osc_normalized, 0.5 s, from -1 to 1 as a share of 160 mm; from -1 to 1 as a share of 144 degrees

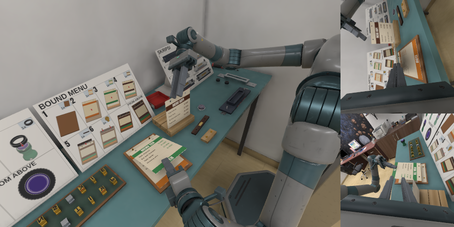R 497 295 1076, -35 74 -57, 83 -4 -55, 28. L 394 489 938, 84 -45 -30, -32 4 -95, 0. Base. Camera 124 747 1454, 53 -57 -63, -77 -64 -5

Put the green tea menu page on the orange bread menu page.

[0.000, 0.000, 0.000, 0.000, 0.000, 0.000, 0.56, 0.092, -0.013, -0.018, 0.000, 0.000, 0.000, 1.00, 0.000, 0.000, 0.000]
